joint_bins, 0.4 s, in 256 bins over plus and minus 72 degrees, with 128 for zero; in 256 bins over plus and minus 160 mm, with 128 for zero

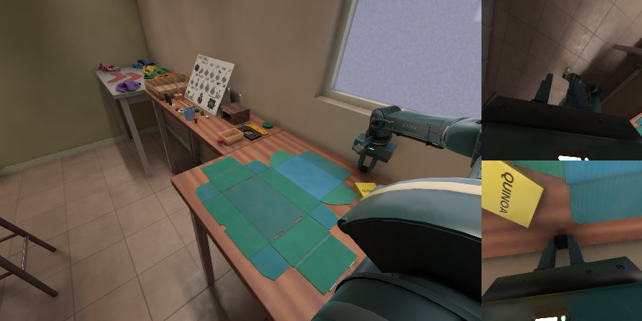R joints 75 94 -93 62 -89 69 -127, 286 -752 38, 2 -18 -98, 99 11 0, 23. L joints 104 87 -84 115 -81 108 -134, 342 417 217, 0 0 -100, 30 -95 0, 35. Torso joints 394. Base. Camera 99 -52 488, 65 -48 -59, -60 -80 0

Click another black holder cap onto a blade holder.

133 132 144 153 116 149 143 0 128 128 128 128 128 128 128 80 128 128 128 128
